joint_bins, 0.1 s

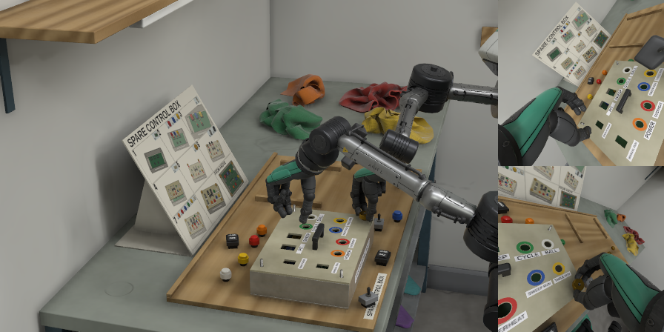R joints 114 -14 -95 79 80 -115 142, 439 130 91, 1 0 -100, 58 -81 1, 18, tips 12 31 124, 23 63 125, 6 64 125, -10 43 56, -22 41 51. L joints 110 79 -78 99 100 -72 -9, 540 359 184, 0 0 -100, -88 48 0, 30, tips 15 -24 124, 23 -69 126, 7 -69 125, -10 -40 66, -22 -39 59. Torso joints 170. Base. Camera 162 1782 898, 29 -88 -38, -95 -31 -2

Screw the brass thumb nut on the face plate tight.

128 128 128 128 128 128 128 8 126 127 128 128 128 128 128 128 128 128 128 128 128 128 128 128 128 128 128 128 128 128 81 128 128 128 128 128 128 128 128 128 128 128 128 128 128 128 128 128 128 128
